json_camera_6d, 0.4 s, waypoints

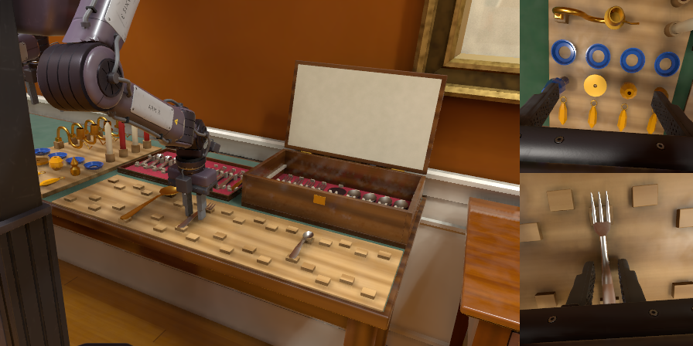R -159 97 1034, 0 89 45, 89 20 -40, 27. L -642 -211 1276, -3 87 49, 90 24 -36, 110. Base. Camera 495, 5 -93 -36
{"right": {"position": [-0.159, 0.097, 1.034], "rotation": [0.450, -0.407, 0.795, 0.893, 0.202, -0.401], "gripper": 0.027}, "left": {"position": [-0.642, -0.211, 1.276], "rotation": [0.434, -0.432, 0.791, 0.900, 0.239, -0.363], "gripper": 0.110}, "base": [0.000, 0.000, 0.000]}

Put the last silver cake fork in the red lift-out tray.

{"right": {"position": [-0.159, 0.092, 1.033], "rotation": [0.452, -0.411, 0.792, 0.892, 0.202, -0.404], "gripper": 0.008}, "left": {"position": [-0.642, -0.211, 1.276], "rotation": [0.434, -0.432, 0.791, 0.900, 0.239, -0.363], "gripper": 0.110}, "base": [0.000, 0.000, 0.000]}
